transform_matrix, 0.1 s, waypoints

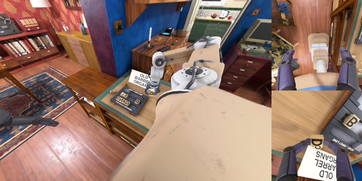R 212 -551 88, 9 -19 -98, 88 48 -1, 31, tips 0 -24 146, 0 24 146. L 346 30 339, 0 0 -100, 0 -100 0, 126, tips 0 75 146, 0 -74 147. Base. Head -58 45. Camera 60 -72 613, 37 -60 -71, -85 -53 0
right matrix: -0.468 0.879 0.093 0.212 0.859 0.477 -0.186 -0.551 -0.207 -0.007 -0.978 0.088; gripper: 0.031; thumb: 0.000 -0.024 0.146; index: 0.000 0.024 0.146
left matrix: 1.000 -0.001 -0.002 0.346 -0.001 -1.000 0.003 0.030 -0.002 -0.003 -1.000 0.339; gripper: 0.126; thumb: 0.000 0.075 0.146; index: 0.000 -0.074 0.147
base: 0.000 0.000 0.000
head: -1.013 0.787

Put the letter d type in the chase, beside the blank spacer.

right matrix: -0.870 0.454 0.191 0.312 0.442 0.891 -0.102 -0.535 -0.216 -0.004 -0.976 0.088; gripper: 0.016; thumb: 0.000 -0.011 0.142; index: 0.000 0.004 0.140
left matrix: 1.000 0.000 -0.001 0.345 0.000 -1.000 0.002 0.030 -0.001 -0.002 -1.000 0.339
base: -0.001 0.000 0.000
